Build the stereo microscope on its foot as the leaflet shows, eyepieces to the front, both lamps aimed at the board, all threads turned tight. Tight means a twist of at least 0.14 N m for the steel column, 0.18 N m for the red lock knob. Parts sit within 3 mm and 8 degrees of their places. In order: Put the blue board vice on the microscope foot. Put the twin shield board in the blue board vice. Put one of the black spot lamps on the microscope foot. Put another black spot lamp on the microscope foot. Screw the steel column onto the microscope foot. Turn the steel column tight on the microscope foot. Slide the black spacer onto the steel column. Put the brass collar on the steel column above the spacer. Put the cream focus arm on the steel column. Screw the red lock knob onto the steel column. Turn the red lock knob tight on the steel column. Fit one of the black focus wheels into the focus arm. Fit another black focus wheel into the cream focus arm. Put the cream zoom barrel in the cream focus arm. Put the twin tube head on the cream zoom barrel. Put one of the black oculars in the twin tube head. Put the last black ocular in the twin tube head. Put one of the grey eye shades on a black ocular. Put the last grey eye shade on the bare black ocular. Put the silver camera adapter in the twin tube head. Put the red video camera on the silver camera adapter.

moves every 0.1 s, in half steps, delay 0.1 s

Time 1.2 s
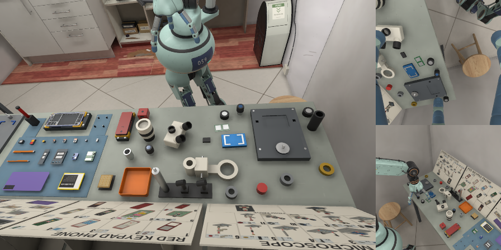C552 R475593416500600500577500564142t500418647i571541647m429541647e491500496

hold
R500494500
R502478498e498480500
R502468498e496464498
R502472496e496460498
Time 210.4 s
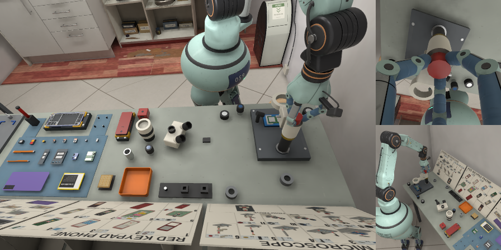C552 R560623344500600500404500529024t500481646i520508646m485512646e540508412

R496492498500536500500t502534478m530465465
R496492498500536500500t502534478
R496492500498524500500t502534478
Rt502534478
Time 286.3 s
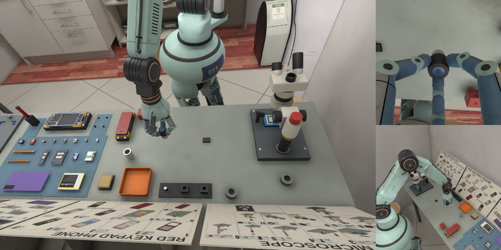C552 R460644359499600494410502544025t500480646i517510647m481511646e480517416

R588450535490470502500i486492493m513493494
R588448535488468502500
R586448535486466504500
R586448537486462506500
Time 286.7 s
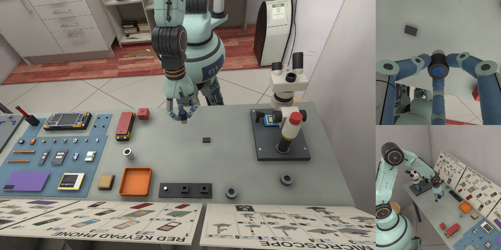C552 R479632367499599484403502522024t500480646i517510646m482511646e491506430

R586448537486460508500
R588448537484458510500
R588450537482456512500
R586450537480454514500
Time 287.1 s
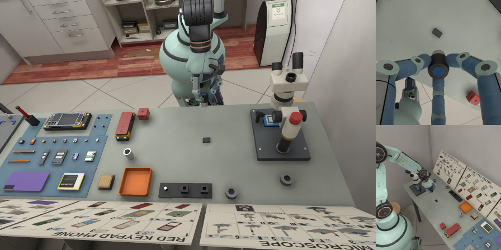C552 R498621374498596471401495491024t500480646i517510646m482511646e499498449

R584448539480452518500
R584448539480452520500
R582448541478450524500
R582448541478450526500
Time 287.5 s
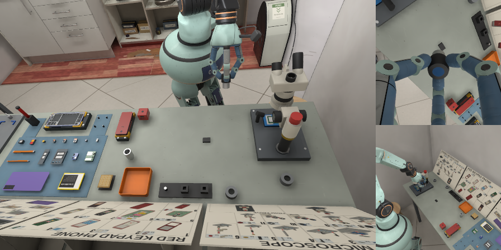C552 R517609382497590456412477459024t500480646i517510646m481511646e500494469

R586450543478450528500
R588458545478452530500
R590468543478456532500
R594480541480460532500
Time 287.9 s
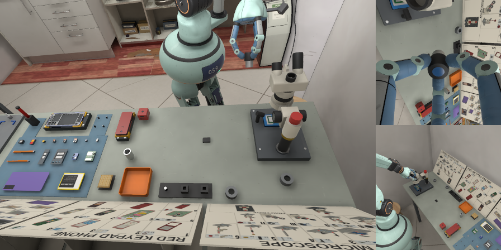C552 R536599392497580440441450437024t500480646i517510646m482511646e492493479

R592494537484466528500
R578506527486474522500
R546516508492484514500
R520520490
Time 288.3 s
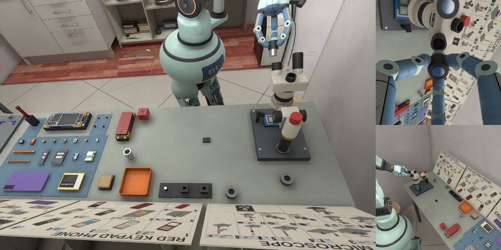C552 R554598398496572430468433433024t500480646i517510646m482511646e498493472

R504512488500498500500
hold
R498500500
hold
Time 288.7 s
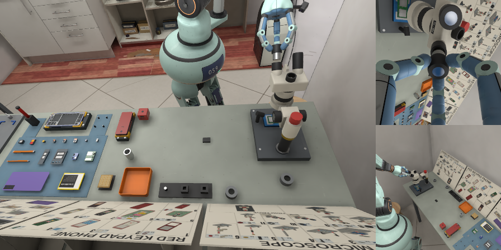C552 R555600397497571430470433432024t500480646i517510646m482511646e502494469

hold
R500504496
R502508492500502502500
R500510490
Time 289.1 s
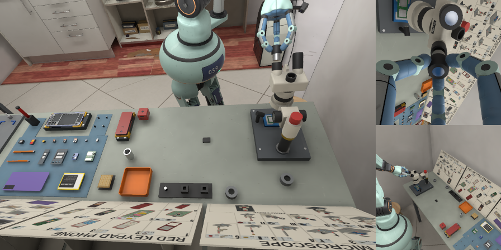C552 R555601396497571430470433433024t500480646i517510646m482511646e502494469

R498508492
R498506494
R500504496
hold
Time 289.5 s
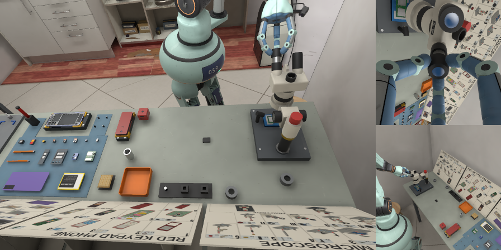C552 R555603394496571430470432433024t500480646i517510646m482511646e505494468

hold
hold
R500504496500500498500
R500508492
R500510490
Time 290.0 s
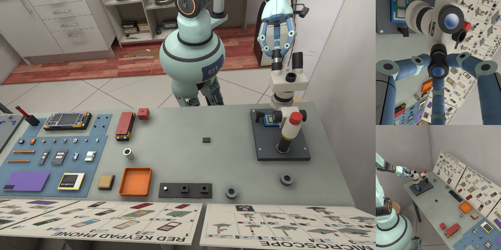C552 R555603394496572430469433433024t500480646i517510646m482511646e505495467

R500512490500502500500
R502510492
R502506494500502500500
hold
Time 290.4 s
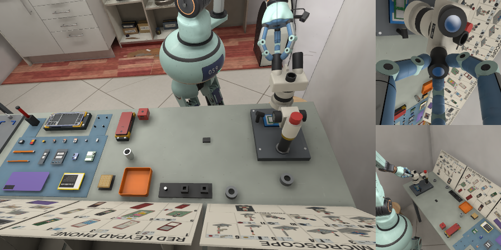C552 R555605392495572430469433433024t500480646i517510646m481511646e508495465

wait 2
Rt500505498i493496497m507496497
Rt500499500i499500500m501500500
Rt500498500i502501500m498501500
Rt500496500i503502500m497502500
Rt500492500i508504500m493504500
Rt500492500i508504500m493504500
Rt500495500i505503500m496502500
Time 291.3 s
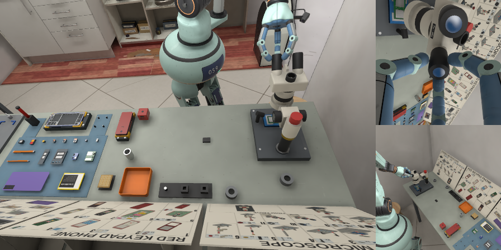C552 R555606392495572430468433433034t500475646i521512647m478513646e509495465

Ri502501500
hold
hold
R500482518t500495500i504502500m496502500
R502464530500502498500
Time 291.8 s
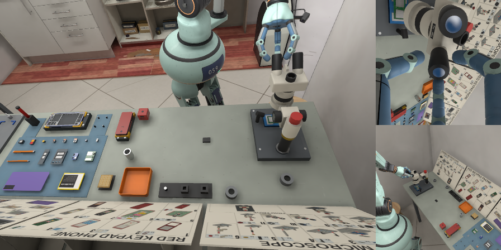C552 R555605392495572430468433433044t500470646i526515647m474515646e509495465

R506450514506510490500
R512446482514520482500i502501500
R512458442522532472500
R511476412526542466500
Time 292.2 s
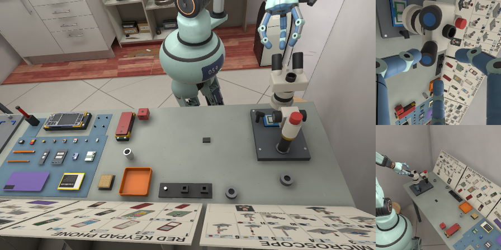C552 R557595392495577436455441433053t500465646i530517647m470517646e501494470

R503502396526546466500
R497524394524546470500
R495534398522546474500
R495540398524546476500
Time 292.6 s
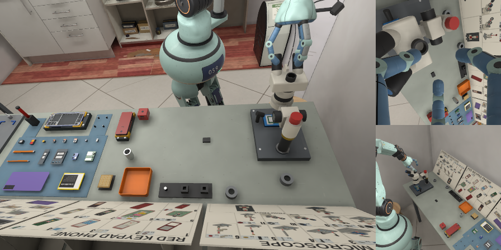C552 R557597370496588453422468447053t500465646i530517647m470517646e509496459

R495546400522544478500
R495550402520544480500
R495552406520542484500
R493558408520540486500
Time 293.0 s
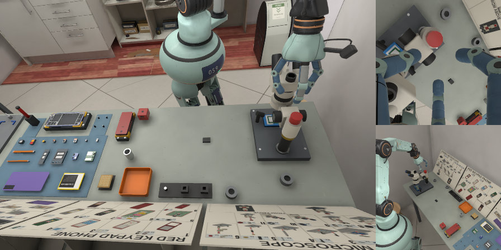C552 R556607348498595470404490474053t500465646i530517647m470517646e519506438

R491566410520540488500
R489570416518540492500
R491576424516538494500
R497584432516536494500
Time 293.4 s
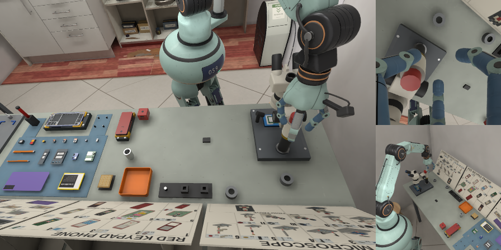C552 R554622330498599486400499503053t500465646i530517647m470517646e523523415

R506592446514532494500
R512598460512528496500
R516604474510522498500
R516602486506516500500
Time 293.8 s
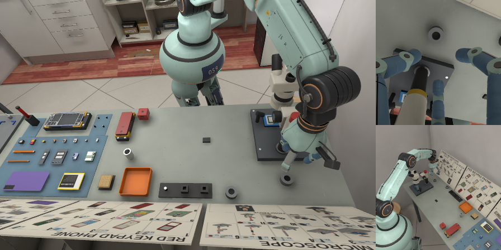C552 R555642319500600498404500527053t500465646i530517647m470517646e526547399

R512582494502508500500
R506556498
R502530500
hold
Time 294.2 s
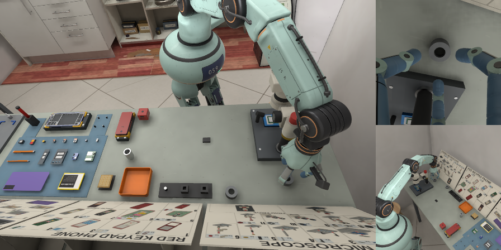C552 R557658318499600500405499532053t500465646i530517647m470517646e528563393

hold
hold
R498514496
R496528494500502498500
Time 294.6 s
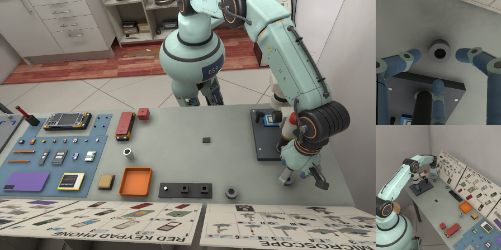C552 R557659318500600500405500532053t500465646i530517647m470517646e528563393

R496536494
R498536498500500500500
R500530500
R500520500
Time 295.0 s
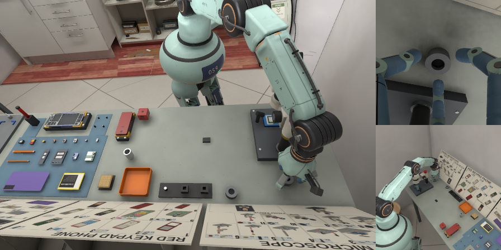C552 R556666317500600500405500532053t500465646i530517647m470517646e528568392

R500510500
hold
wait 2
Rt500504500i495497500m504498500
hold
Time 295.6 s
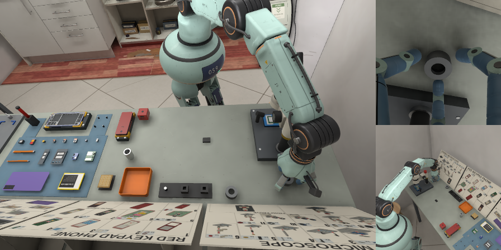C552 R556668317500600500405500532053t500465646i530517647m470517646e528570392

Rt500504500i495497500m504498500
Rt500504500i495497500m504498500
Rt500504500i495497500m504498500
Rt500504500i495497500m504498500
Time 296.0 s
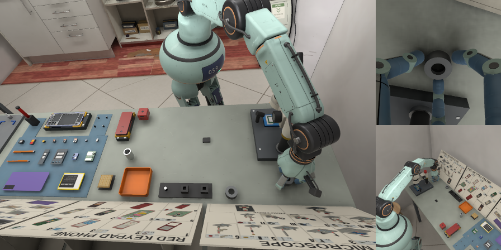C552 R556668317500600500405500532042t500470646i525514647m474515646e528570392

Rt500504500i495497499m504498500
Rt500504500i495497499m504498500
Rt500501500i497499499m502499500
Rt500505498i492496497m507496497
Rt500509496i487493494m512493494
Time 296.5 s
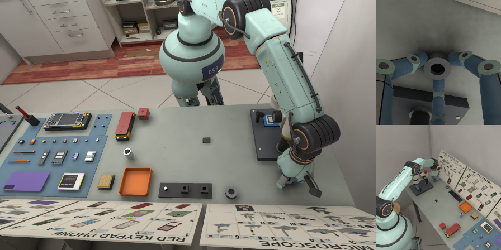C552 R556668317500600500405500532034t500474647i520512647m478513647e528570392

Rt500510496i486492493m514492494
hold
Rm513493494
hold
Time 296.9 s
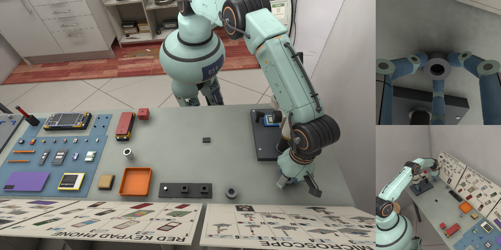C552 R556668317500600500405500532031t500475646i519511646m479512646e528570392

hold
R500476500
R500450500
R498422504498494500500
R496406508496488500500
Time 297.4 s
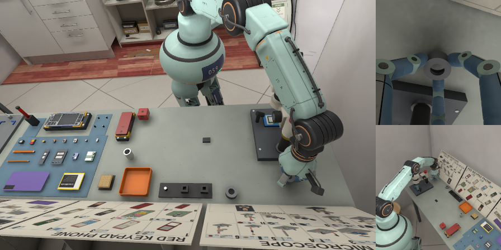C552 R557663317500600500405500532031t500475646i519511646m479512646e528566392

R498394514492482502500
R498398522490476502500
R500396528488470504500
R500396536486464504500
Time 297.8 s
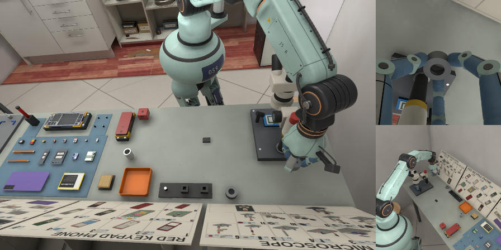C552 R556642320500600494402501519031t500475646i519511646m479512646e527547399

R504402544484458506500
R508408552482456510500
R512416562480454512500
R515424572480450514500
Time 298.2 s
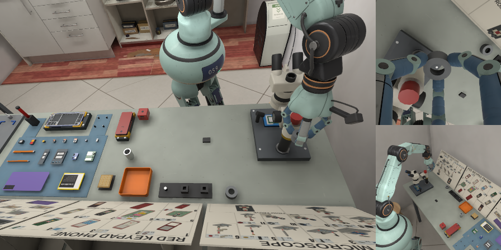C552 R557620329499598481401497488031t500475646i519511646m479512646e525524415

R515432582480448516500
R515440590478448520500
R515450594478450522500
R517456596480452524500
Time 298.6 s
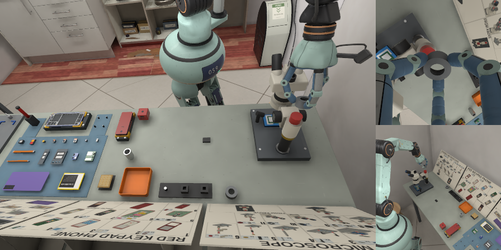C552 R560604346498593464414480453031t500475646i519511646m479512646e521507436

R515458598480452526500
R515460600480452528500
R515464600480454530500
R517470602480458530500
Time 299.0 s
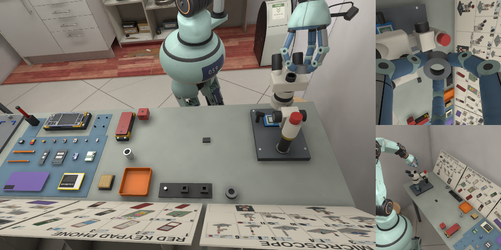C552 R564594367497586448443456431031t500475646i519511646m479512646e514498455

R517486602480460532500t500510496i488492494
R519506600480462532500
R521528586484470528500
R519542566488478522500
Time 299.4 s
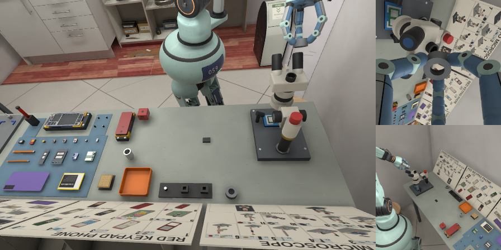C552 R568591390497575434479435427031t500475646i520511646m479512646e507495466

R512542528494488514500
R504532498
R500518490
R498506496502500500500
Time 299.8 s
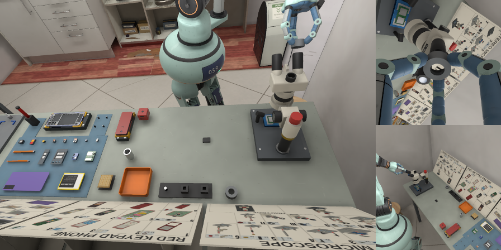C552 R571599397496571430495429429031t500475646i520510646m479512646e513496465

hold
hold
R502502494502500498500
R504504490
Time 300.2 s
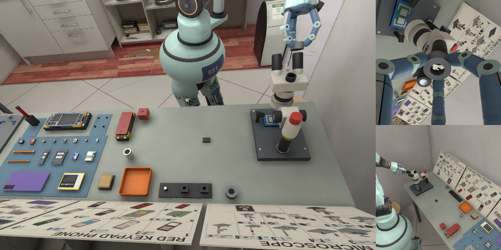C552 R570600397496571430495430429031t500475646i520510646m479512646e513496465

R502504492502500500500i487493494m512492495
R500504496
R498504496
R498506494
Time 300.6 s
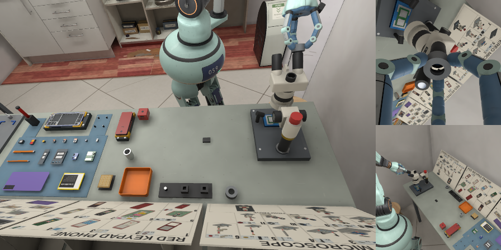C552 R571600395496572431495431428031t500475646i519511646m479512646e514496464

R498506494
R500504494
hold
hold
